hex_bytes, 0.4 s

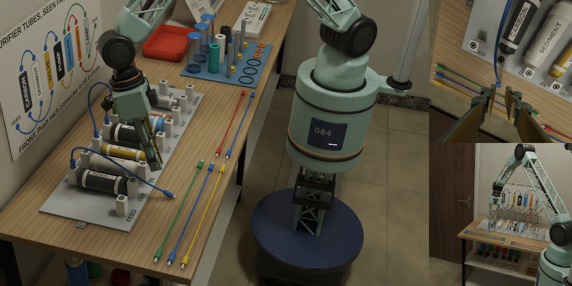R -121 948 1201, 28 95 -10, -4 11 99, 24. Base. Camera 1075, 3 59 81, 100 -5 0

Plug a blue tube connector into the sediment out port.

7A377C8FF70F7D3940DDC800800800
